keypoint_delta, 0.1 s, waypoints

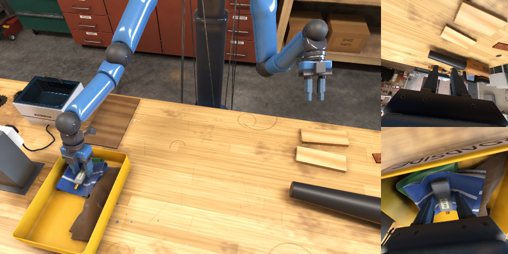R -437 872 500, -7 97 -23, 97 1 -25, 48. L 401 685 665, 1 71 -71, 100 0 2, 30. Camera 1799, -3 78 62, 100 4 0

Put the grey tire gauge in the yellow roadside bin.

R500485500500501500500501499 L499499500502502500502502500
